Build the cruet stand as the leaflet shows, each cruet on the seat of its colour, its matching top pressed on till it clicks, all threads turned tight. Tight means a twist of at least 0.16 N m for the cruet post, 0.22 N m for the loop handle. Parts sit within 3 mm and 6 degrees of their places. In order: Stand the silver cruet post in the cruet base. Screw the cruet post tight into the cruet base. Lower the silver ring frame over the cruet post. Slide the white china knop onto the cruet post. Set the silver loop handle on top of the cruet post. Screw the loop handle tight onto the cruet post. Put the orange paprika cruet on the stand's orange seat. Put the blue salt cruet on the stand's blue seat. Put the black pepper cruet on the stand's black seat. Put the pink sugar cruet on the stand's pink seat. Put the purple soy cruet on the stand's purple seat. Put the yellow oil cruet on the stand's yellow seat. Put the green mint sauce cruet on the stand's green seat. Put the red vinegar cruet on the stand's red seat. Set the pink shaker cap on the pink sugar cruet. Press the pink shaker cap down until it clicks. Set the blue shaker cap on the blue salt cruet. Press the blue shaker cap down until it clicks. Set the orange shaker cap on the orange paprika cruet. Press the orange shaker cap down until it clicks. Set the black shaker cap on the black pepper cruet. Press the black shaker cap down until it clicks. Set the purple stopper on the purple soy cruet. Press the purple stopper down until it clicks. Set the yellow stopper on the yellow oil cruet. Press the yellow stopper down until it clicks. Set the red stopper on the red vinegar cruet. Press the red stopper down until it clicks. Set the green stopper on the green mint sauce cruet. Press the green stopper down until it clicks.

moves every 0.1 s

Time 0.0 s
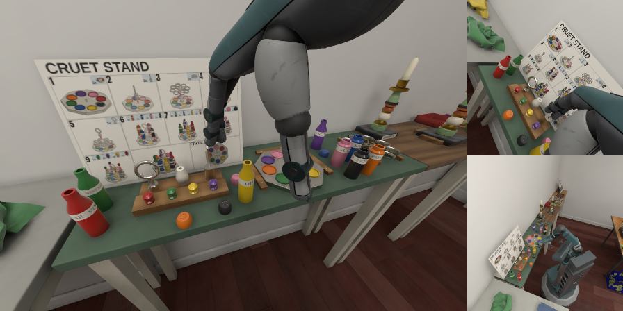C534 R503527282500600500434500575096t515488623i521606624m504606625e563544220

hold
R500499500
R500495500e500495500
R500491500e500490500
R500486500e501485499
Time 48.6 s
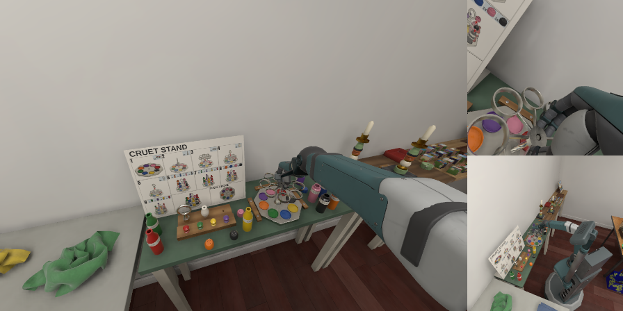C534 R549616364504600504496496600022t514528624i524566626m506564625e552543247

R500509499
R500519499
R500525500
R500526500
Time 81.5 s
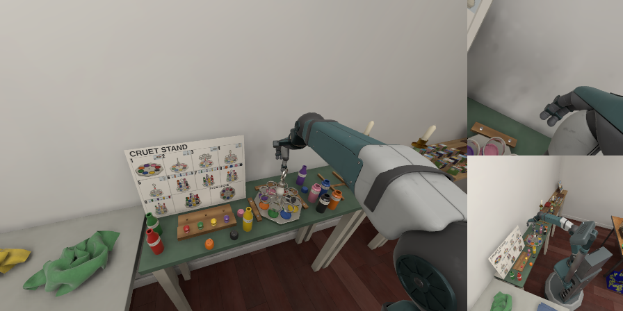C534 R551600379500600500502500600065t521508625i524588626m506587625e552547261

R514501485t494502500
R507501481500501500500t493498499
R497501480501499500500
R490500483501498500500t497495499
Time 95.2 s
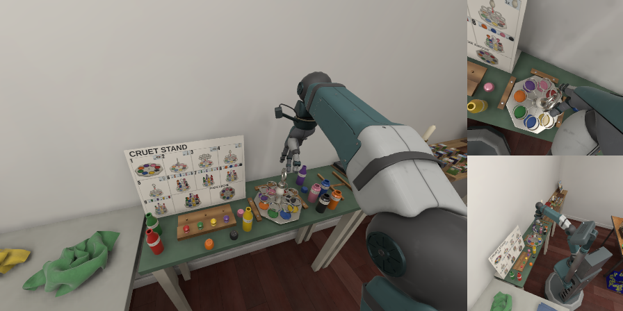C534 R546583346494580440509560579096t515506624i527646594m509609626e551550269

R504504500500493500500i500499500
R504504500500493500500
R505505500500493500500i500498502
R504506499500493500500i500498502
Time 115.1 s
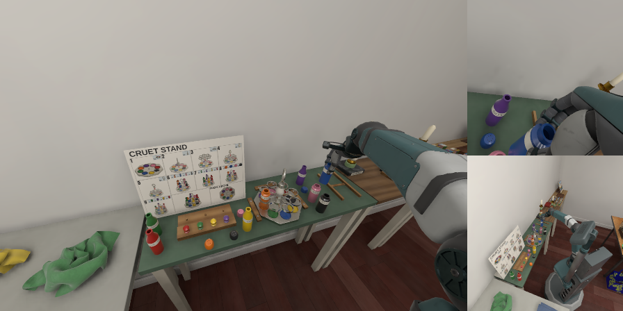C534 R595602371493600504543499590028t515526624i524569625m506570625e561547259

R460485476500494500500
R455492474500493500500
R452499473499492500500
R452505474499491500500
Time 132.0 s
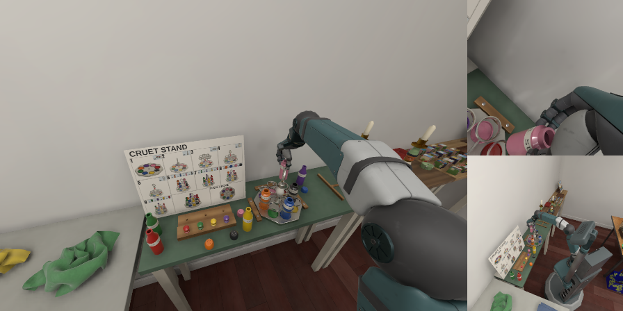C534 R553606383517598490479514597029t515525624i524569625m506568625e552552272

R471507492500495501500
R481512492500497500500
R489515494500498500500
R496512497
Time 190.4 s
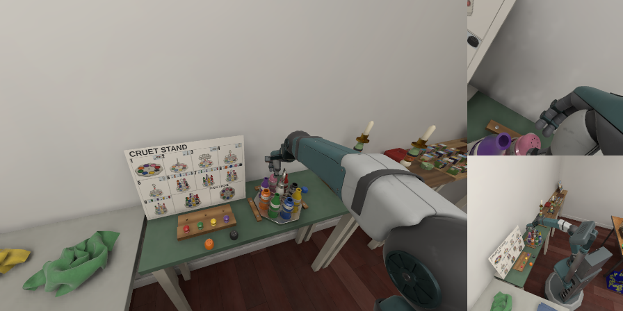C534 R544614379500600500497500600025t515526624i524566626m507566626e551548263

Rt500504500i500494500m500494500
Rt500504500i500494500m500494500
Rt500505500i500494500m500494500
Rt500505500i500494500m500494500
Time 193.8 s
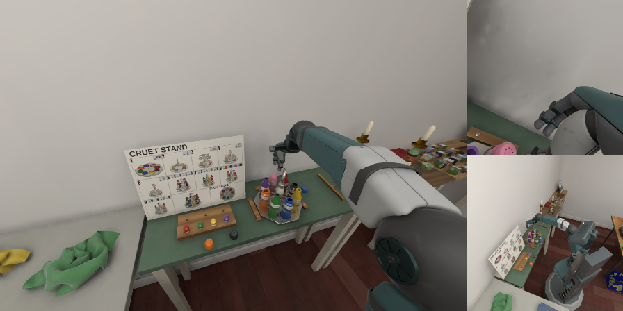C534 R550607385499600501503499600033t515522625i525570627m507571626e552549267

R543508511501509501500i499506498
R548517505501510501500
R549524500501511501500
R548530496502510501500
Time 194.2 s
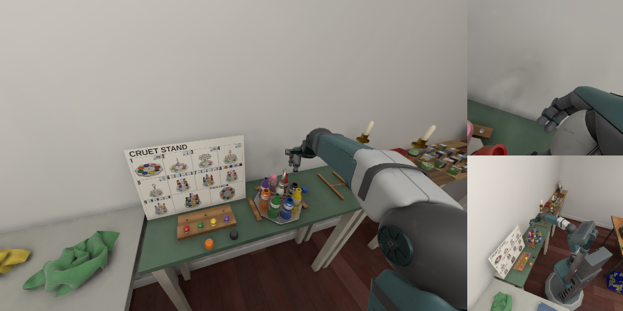C534 R570616387497600502519498598040t515519625i524574626m506574625e556551270

R545534494502509500500
R538537492501508500500
R531537492501507501500
R521532494
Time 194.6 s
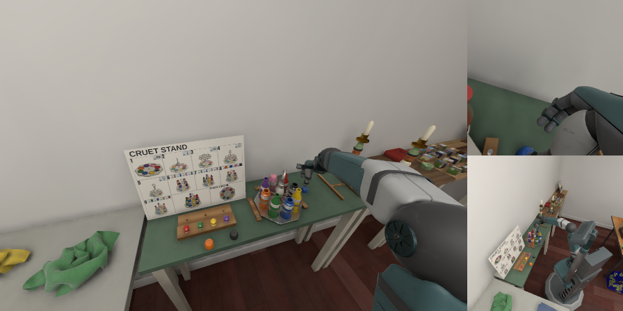C534 R584631384497600505530497595040t515519625i524574626m506574625e561552271

R512524496500502500500
R505512498
R503504499
hold
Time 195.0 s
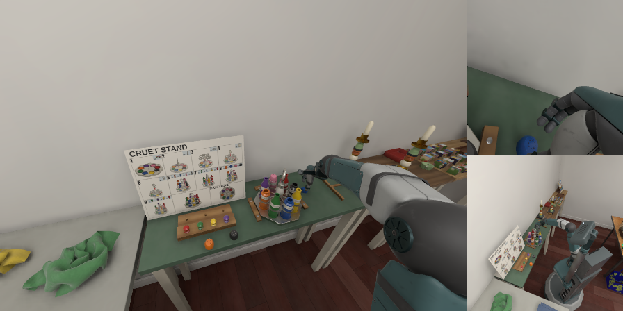C534 R586636384497600504531497595040t515519625i524574626m506574625e562553273

hold
R500508500
R500516500
R500519500
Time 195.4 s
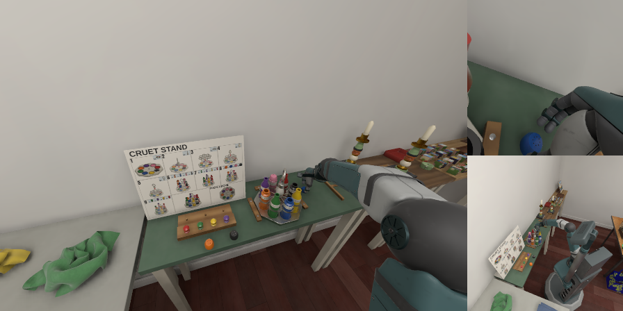C534 R586640384497600504531497595040t515519625i524574626m506574625e562553274

R500516500
R500510500
hold
hold
hold
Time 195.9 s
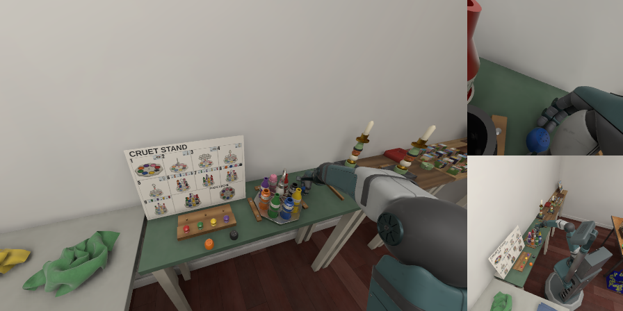C534 R586644384497600504530497595040t515519625i524574626m506574625e563554276

Rt500508500i500494500m500495500
hold
Ri500494500m500495500
Rt500506500i500493500m500495500
Rt500501500i500498500m500494500
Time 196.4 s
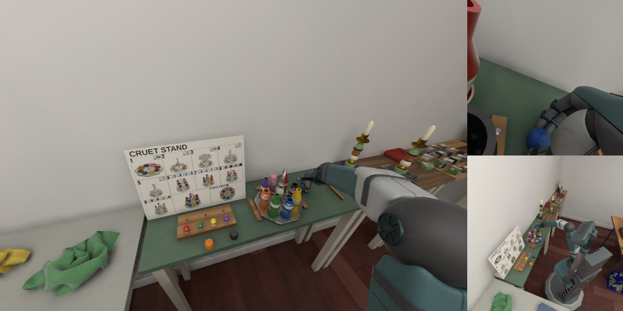C534 R586644384497600504530497595028t515526625i524568626m506569626e563554275

Rt501507498i499496499m500497499
Rt501515496i499494498m500496498
Rt502521494i499492497m500494497
R500495500t501519494i499491497
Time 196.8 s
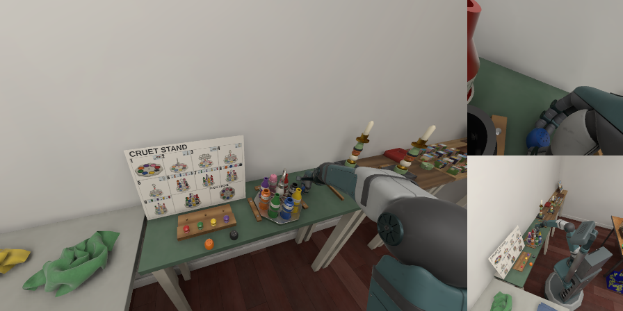C534 R586644384497600504530497595025t515527624i524567626m507568625e563554275

R499485499i499490497m499491497
R495473496
R490463491500499500500
R484459485500498500500
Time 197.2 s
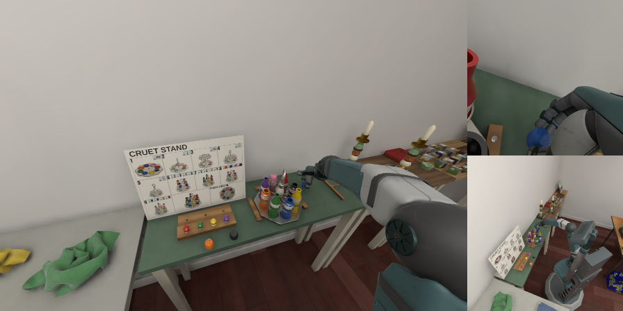C534 R584633382497600504530497595025t515528624i524567625m506568625e561551270

R478458480500497500500
R474460476500496500500
R472463472500495500500
R470468469500495500500
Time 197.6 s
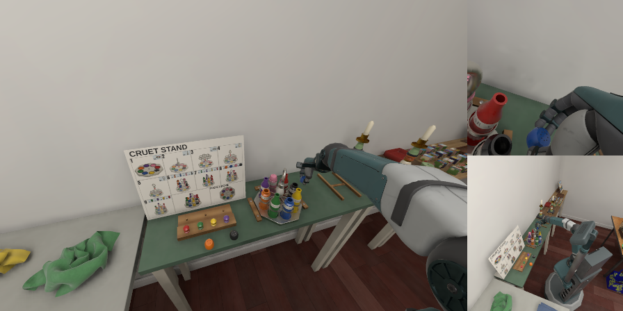C534 R574616372497600505524496597025t515528624i524567625m506568625e556545256

R467474466499495500500
R466482464499494500500
R467491462499494500500
R470501465499494500500
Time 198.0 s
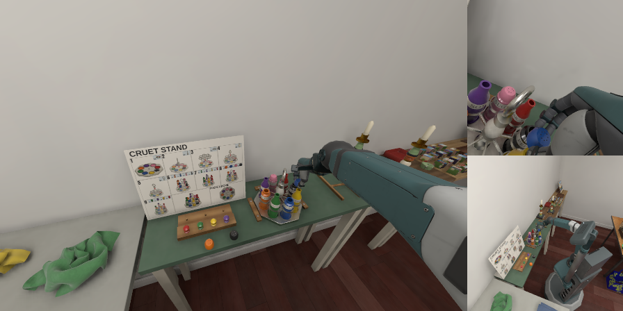C534 R561608356497600505516496599025t515528624i524567625m506568625e552542238

R475511472500495500500
R482517482500497501500
R490519490499498501500
R495515496499499500500
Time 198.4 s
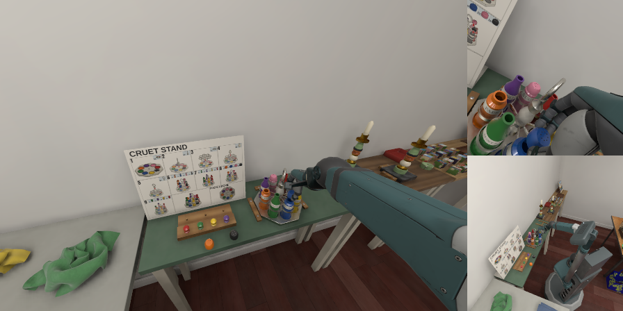C534 R553614348496600504511496599025t515528624i524567625m506568625e551542230

R498508499
hold
hold
R499501499501500500500
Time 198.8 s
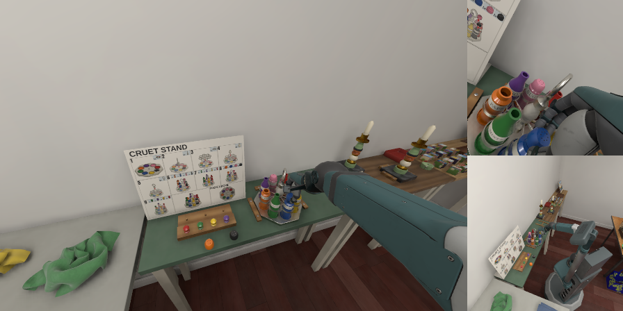C534 R553616347496600504510496599025t515528624i524567625m506568625e551542231

R499502499503499500500
R499501499
hold
R500500500500500500500
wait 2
R501501500
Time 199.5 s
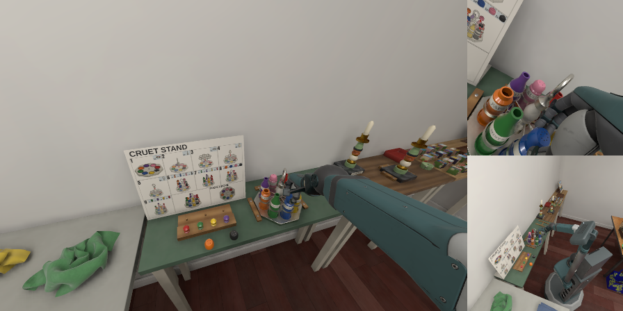C534 R552617347496600507510494599025t515528624i524567625m506568625e551542230

R501502500
R500503500
R500504500
R500505500
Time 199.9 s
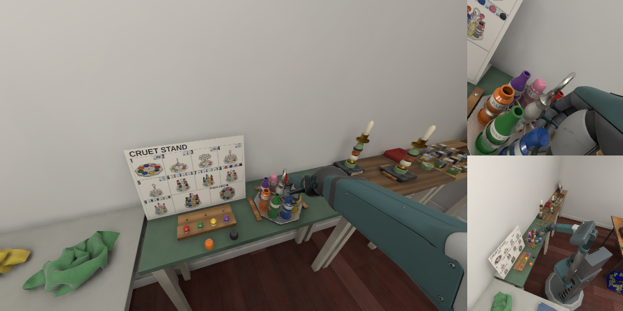C534 R553618347497600507510494599025t515528624i524567625m506568625e551542230

R500504500
R500502500
hold
hold
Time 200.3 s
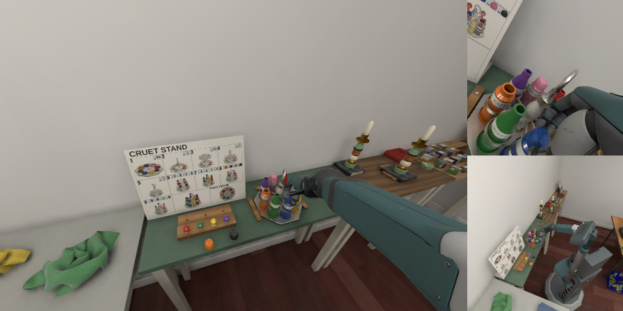C534 R553619347497600507510494599025t515528624i524567625m506568625e551542230

Rt501513497i498492498m500493497
Rt500504499i499497499m500497499
Rt500499500i500501500m500501500
Rt500497500i501503500m500504500
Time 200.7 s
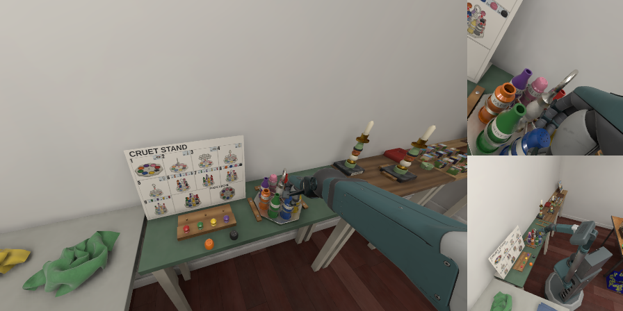C534 R553619347497600507510494599028t515526624i524568625m506569625e551542230

Rt500496500i501505500m500505500
Ri500504500
Rm500501500
Rt500498500
hold
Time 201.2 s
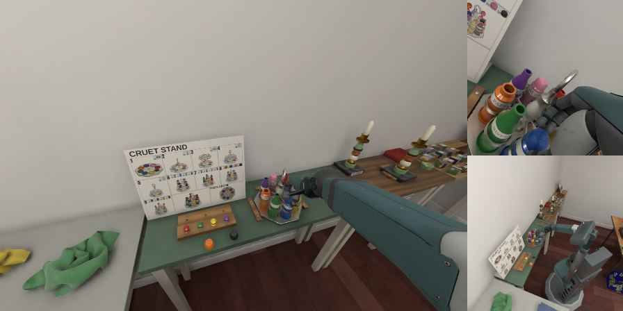C534 R553619347497600507510494599035t515522624i524572625m506573625e551542230

R500495500499500500500
R500490501498501501500
R500487502496502502500
R500488502495503502500
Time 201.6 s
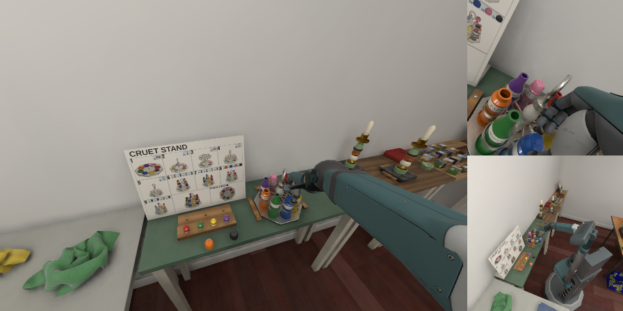C534 R552615348495600503512498599036t515522624i524572625m506573625e551542231

R500493501
hold
R499499500500500500500
Rm501500500
R500500500t500505500i499495500m501495500
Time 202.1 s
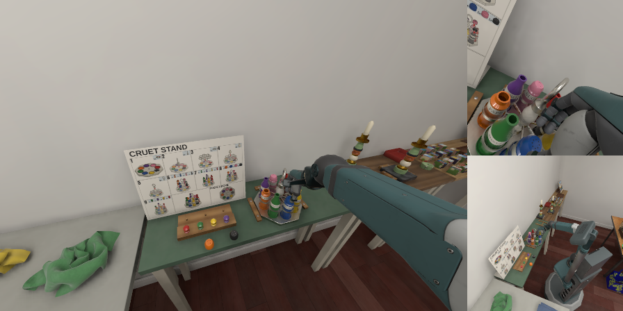C534 R552614348494600501513500599036t515522624i524572625m506572625e551542232

hold
Ri500495500m500495500
Rt500504500i500495500m500495500
Rt500504500i500495500m500495500
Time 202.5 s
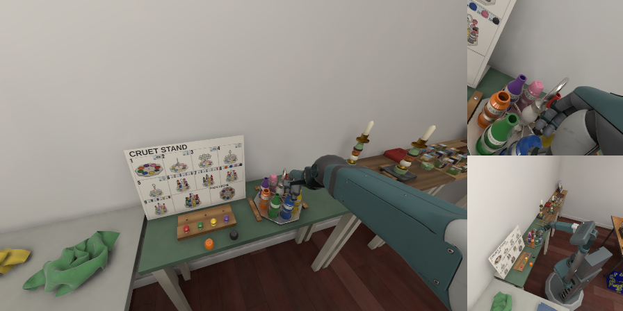C534 R552614348494600501513500599023t515527624i524566626m507566625e551542232

Rt500504500i500495500m500495500
Rt500504500i500494500m500495500
Rt500504500i500495500m500495500
Rt500504500i500494500m500495500
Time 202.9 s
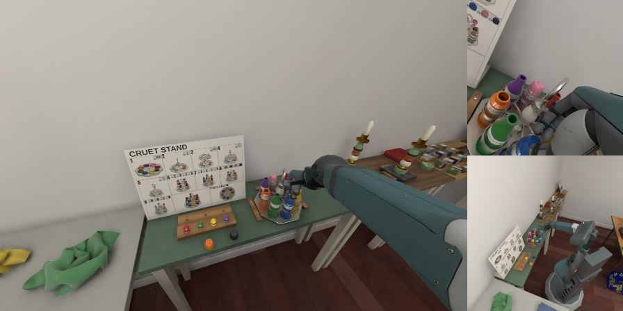C534 R552614348494600501513500599012t515532624i524559626m507560625e551542232

Rt500504500i500494500m500495500
Rt500504500i500494500m500494500
Rt500505500i500494500m500494500
Rt500505500m500495500
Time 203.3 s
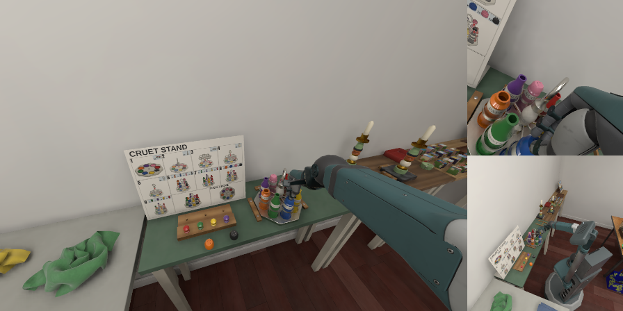C534 R552614348494600501513500599002t515536624i524553626m507554626e551542232

Rt500505500
Rt500505500
R500502500t500502499i499498499m500498499
R500505500t500506498i499496498m499496498
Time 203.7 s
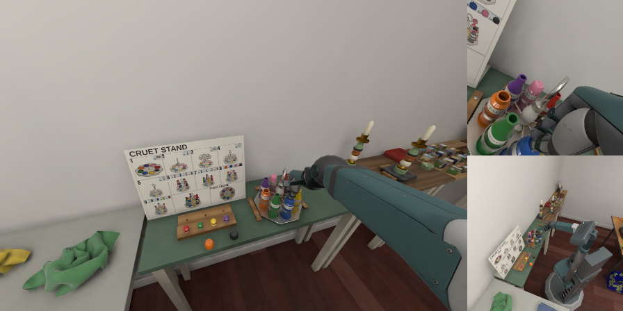C534 R552614348494600501513500599000t515540624i524550626m507551626e551542232

R500507500
R499508500t500504499i500498499m499498499
R499511499
R500514499t501505498m500499500
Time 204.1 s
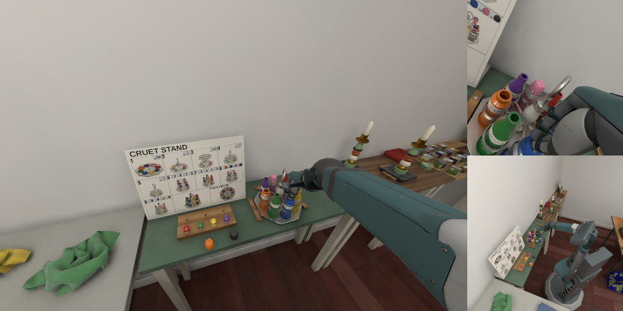C534 R552616348494600502513499599000t515541624i524550625m506549624e551542233

R500517499t501506498i499497499
R499520499
R499520499
hold
hold
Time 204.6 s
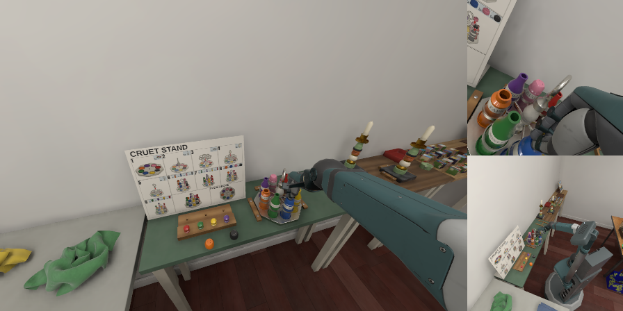C534 R552616349494600503513498599000t515541624i524550625m506549624e551542233

R499513500
R499506500
R499499499
R499492499
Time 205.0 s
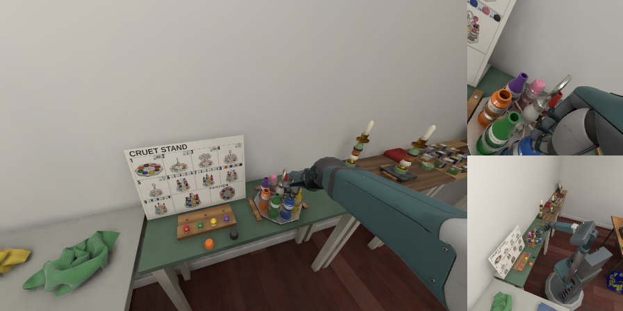C534 R552615348494600501513500599000t515541624i524550625m506549624e551542232

R500492500
R500496500
hold
hold
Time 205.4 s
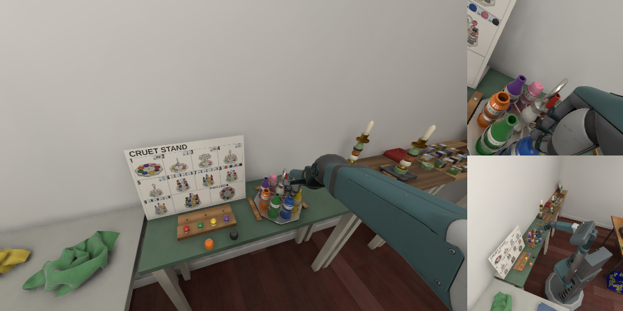C534 R552613348494600501513500599000t515542624i524550625m506550625e551542232

R500492497t500503499i499500500m500500499
R499485493500498499500t500493500i501509501m501510500
R495485487500495498500t500482501i501519501m500521501
R490490482500493497500t500478501i500521500m500521501
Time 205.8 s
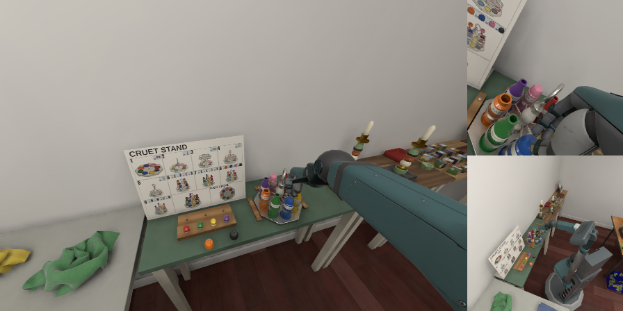C534 R551608344496600501508499600016t515532624i525561626m507563625e551542228

R482496479500489496500i499517499m500516500
R475500478500486495500m500507500
R470504481500484494500i500504500
R466506485501483495500
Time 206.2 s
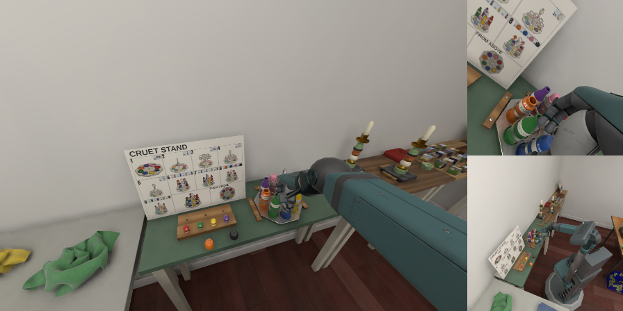C534 R541608335504600502487499599040t515519625i524574625m506574625e552543219

R463508487501483495500
R462508488501482495500
R461508490501482496500
R460510491501483496500
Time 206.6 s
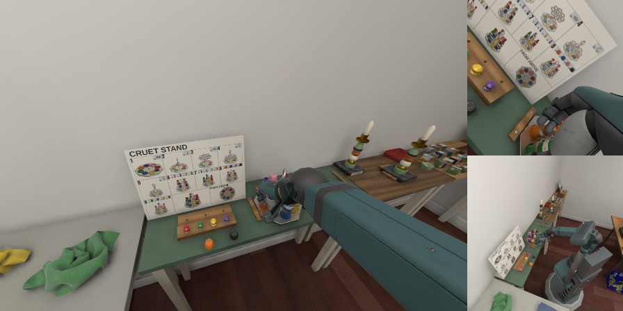C534 R526612331511599505462499592040t515519625i524574625m506574625e555544218

R458511492501483496500
R458510492501482496500
R457511491502482496500
R456512491502483497500
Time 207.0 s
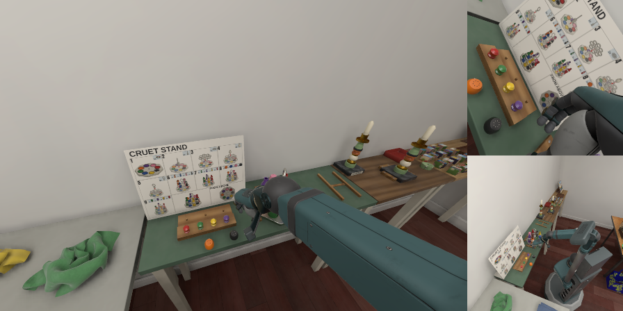C534 R509617328515598511439500579040t515519625i524574625m506574625e556543222

R455514490502483497500
R455516489502482497500
R455518488502482497500
R455521487503483497500
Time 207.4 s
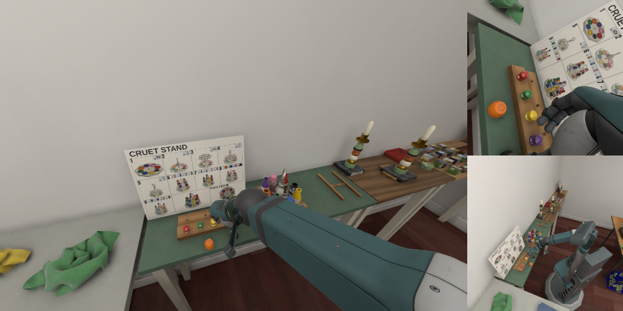C534 R491623324517597519421502561040t515519625i524574625m506574625e554542229

R458524486503484498500
R464526486502486498500
R476525489501491499500
R486521493501495500500
